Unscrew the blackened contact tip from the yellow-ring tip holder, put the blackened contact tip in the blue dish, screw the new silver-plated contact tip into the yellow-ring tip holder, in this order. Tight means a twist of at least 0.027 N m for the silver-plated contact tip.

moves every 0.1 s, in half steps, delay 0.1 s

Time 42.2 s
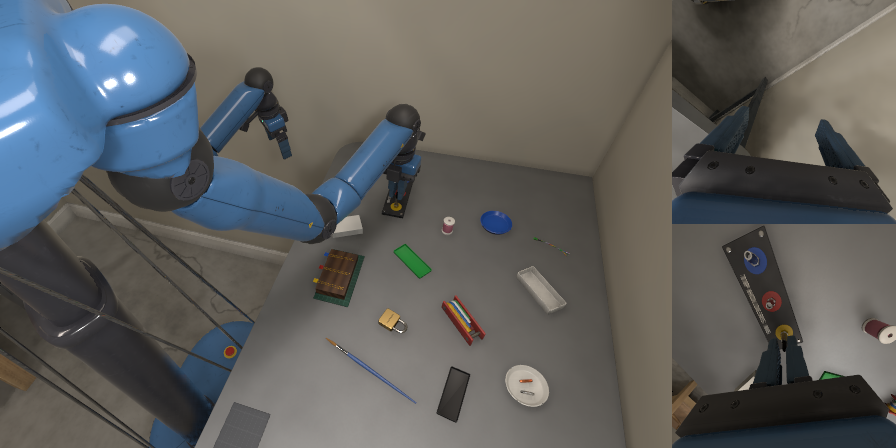C549 R528695440500600500589500454013e478647378 L444698499508599509450496587094e388660436

hold
hold
hold
hold
R498500500500452500500
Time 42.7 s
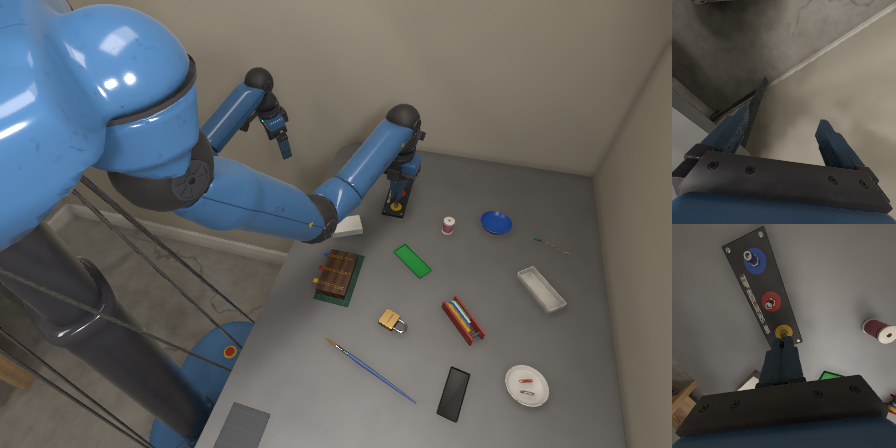C549 R528695440500600500589500454004e478647378 L444698499508599509450496587094e388660436

R498500500500406500500
R498500500500392500500
R498500500500392500500
R498500500500392502500
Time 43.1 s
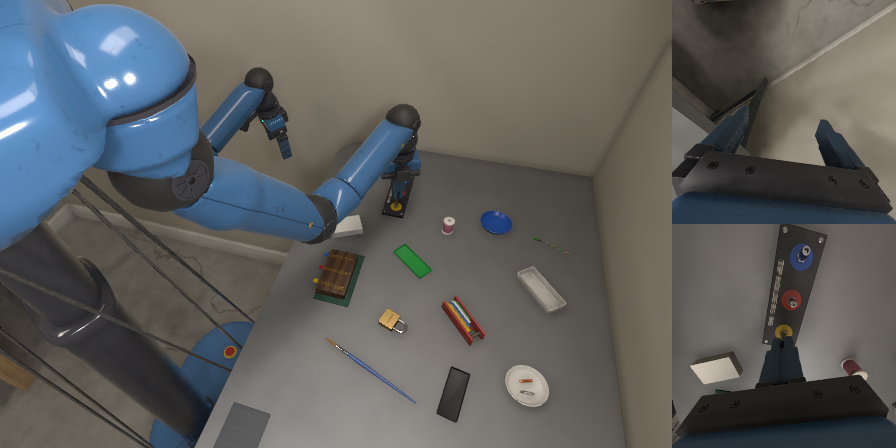C549 R528695440501600500596499529004e477647378 L444698499508599509450496587094e388660436

R498500500500392502500
R498500500500392500500
R498500500500392500500
R498500500500392502500
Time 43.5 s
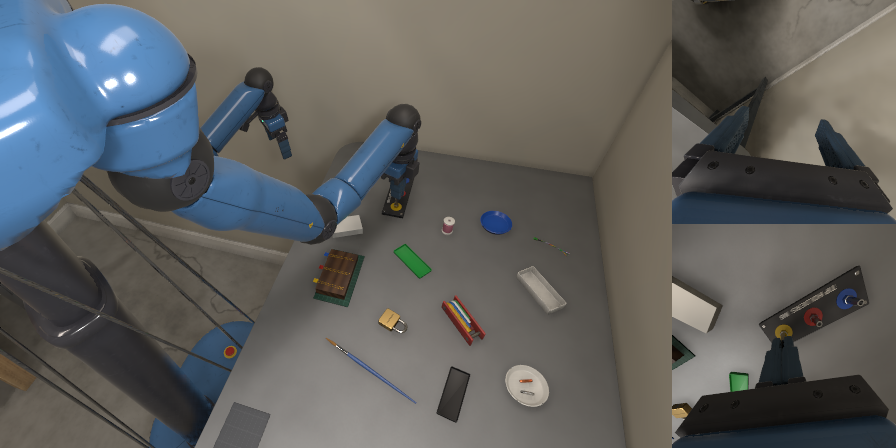C549 R528695440501600500543499590004e478647378 L444698499508599509450496587094e388660436

R498500500500392502500
R496500499500390502500
R496500499500390500500
R496500499500392500500
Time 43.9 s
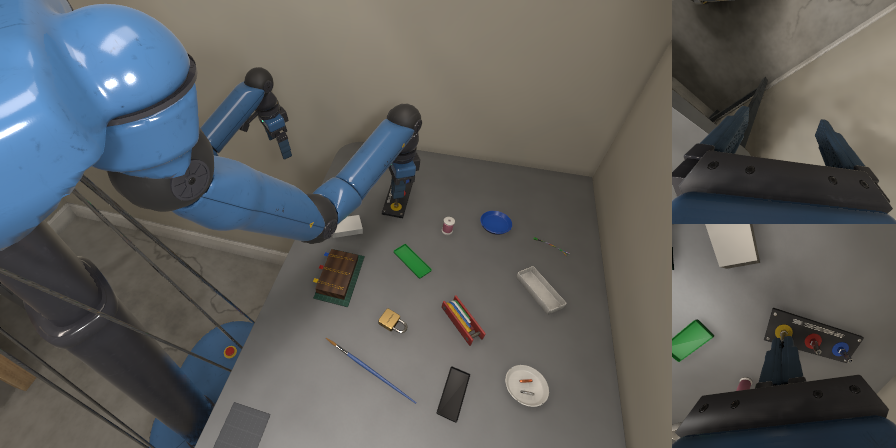C549 R528695440500600500461500592004e478647378 L444698499508599509450496587094e388660436

R496500499500392502500
R498500500500392502500
R498500500500392502500
R498500500500390500500
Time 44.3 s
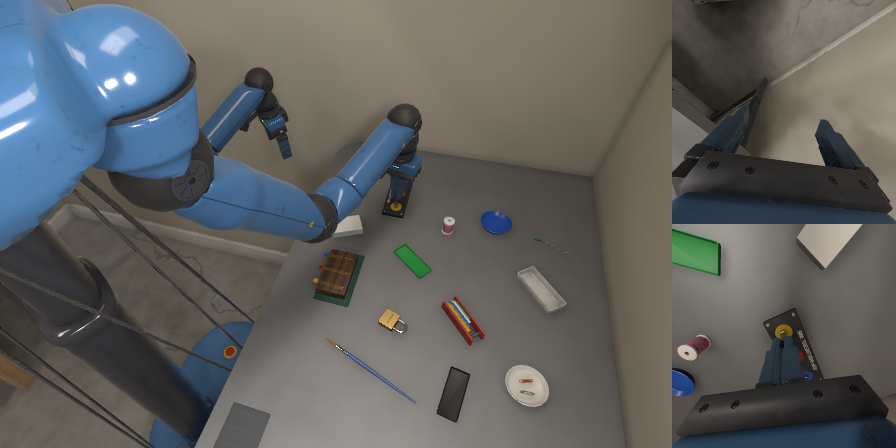C549 R528695440499600500406499534004e478646379 L444698499508599509450496587094e388660436

R498500500500390500500
R498500500500392500500
R498500498500392500500
R498500498500392500500
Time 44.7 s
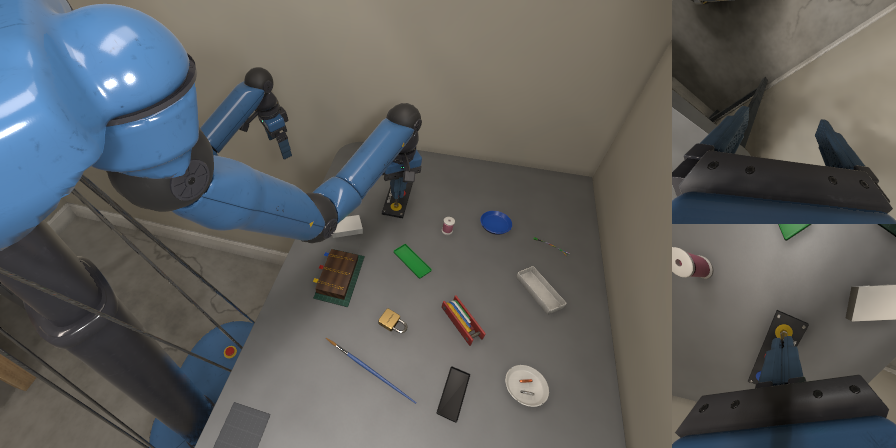C549 R528695440500600500412500452004e478647379 L444698499508599509450496587094e388660436

R498500500498392500500
R498500500498392500500
R498500500500390500500
R498500500500390502500
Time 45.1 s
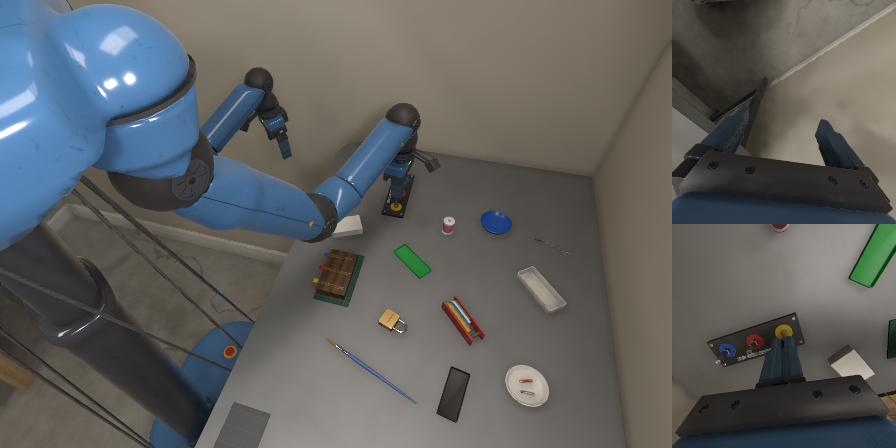C549 R528695440501600499476500403004e478647379 L444698499508599509450496587094e388660436

R498500500500392502500
R498500500500392500500
R498500500500398500510
R498500500500438500509
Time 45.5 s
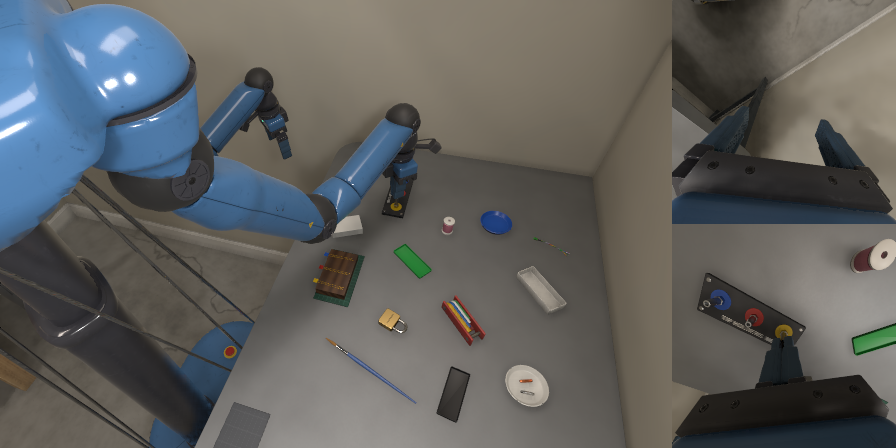C549 R528695440501600500555499416004e478647378 L444698499508599509450496587094e388660436

hold
R500498500500498500500
hold
hold
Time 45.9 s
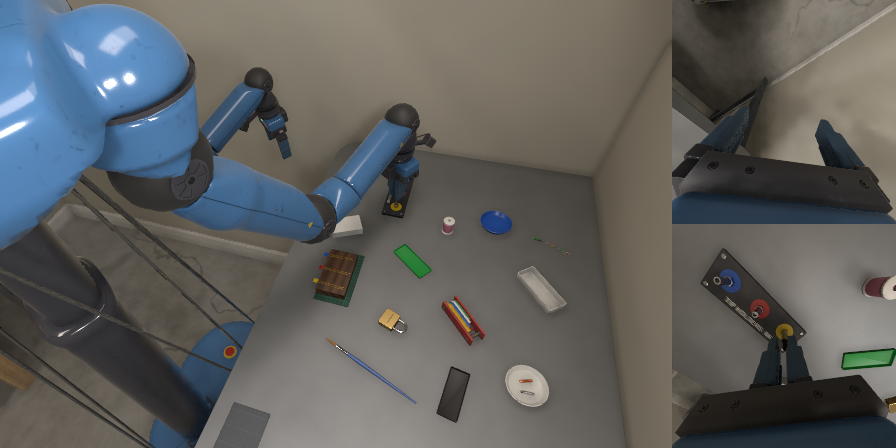C549 R528695440501600500562499421013e477647378 L444698499508599509450496587094e388660436

hold
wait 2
R500500500500546500500
R500500500500592500500
R500500500500606500500
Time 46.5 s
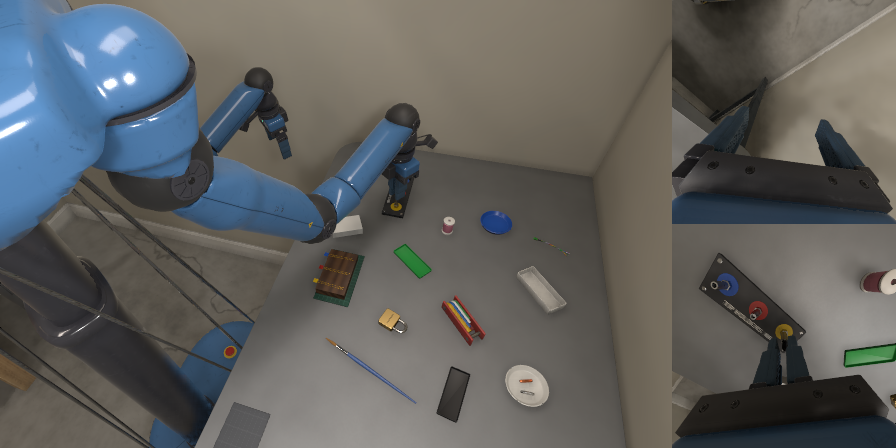C549 R528695440501600499541499409013e478647379 L444698499508599509450496587094e388660436

R500500498500608500500
R500498498500610500500
R498498500500610500500
R498500500500608500500
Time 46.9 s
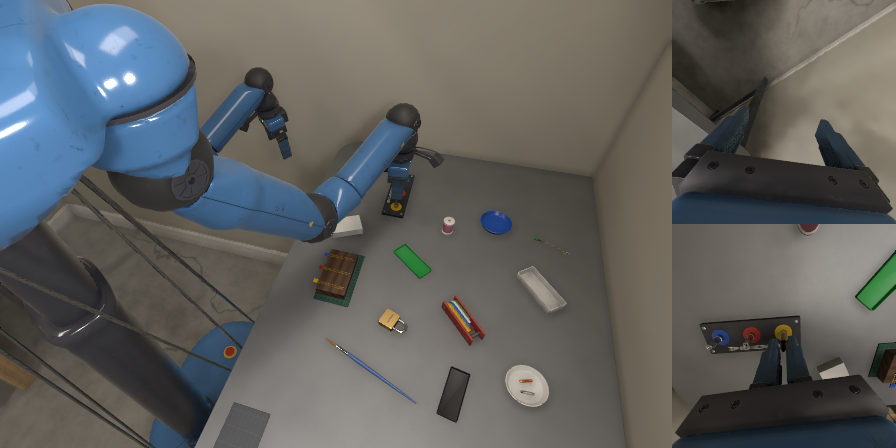C549 R528695440500600499460499408013e478647379 L444698499508599509450496587094e388660436

R500500500500608500500
R500500500500608500500
R500500500500608500500
R500500500500610500500
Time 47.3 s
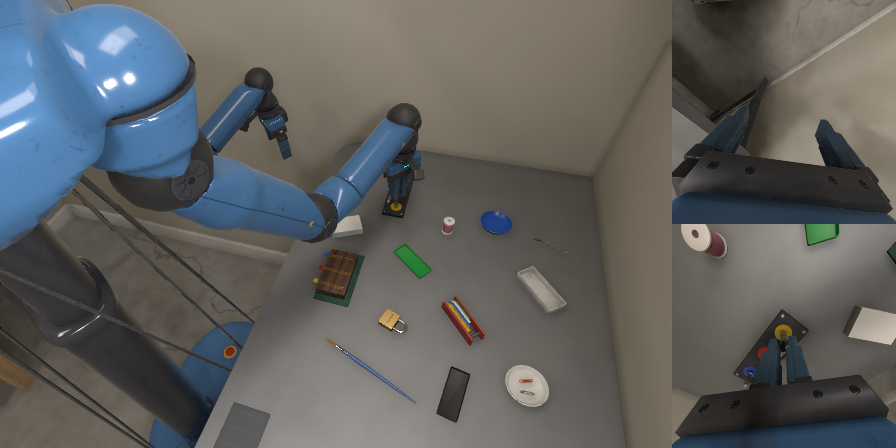C549 R528695440500600499405499468013e478647379 L444698499508599509450496587094e388660436

R500498500500610500500
R498498500500608500500
R498500500500608500500
R500500500500608500500
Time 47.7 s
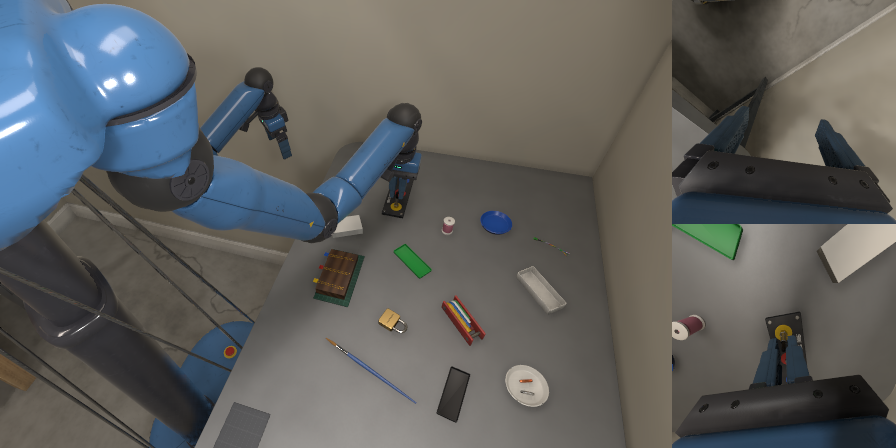C549 R528695440499600500413500549013e478647378 L444698499508599509450496587094e388660436

R500500500500608500500
R500500500500608500500
R500500500500608500500
R500498500500610500500
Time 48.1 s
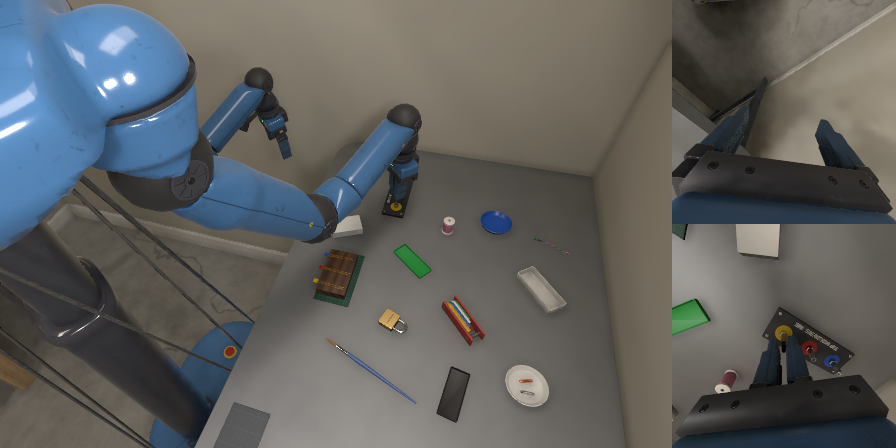C549 R528695440499600500478500597013e478647378 L444698499508599509450496587094e388660436

R500498500500610500500
R500500500500608500500
R500500500500608500500
R498500500500608500500
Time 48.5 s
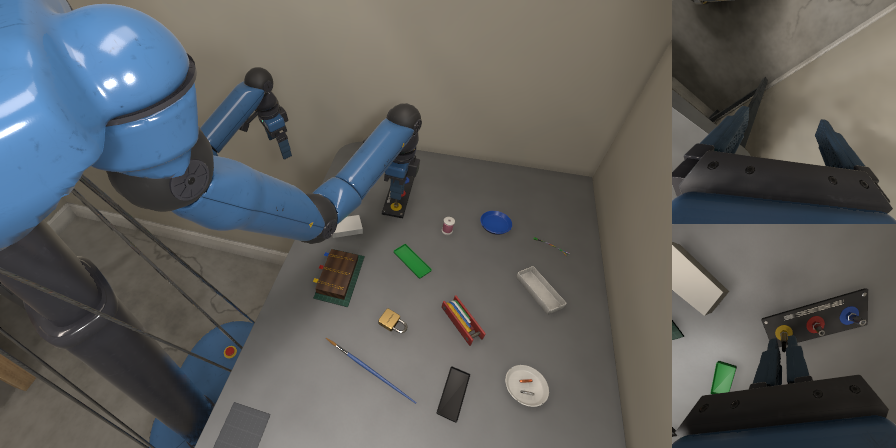C549 R528695440500600500558500582013e478647378 L444698499508599509450496587094e388660436

R498498500500608500500
R500498498500608500500
R500500498500610500500
R500500500500608500500
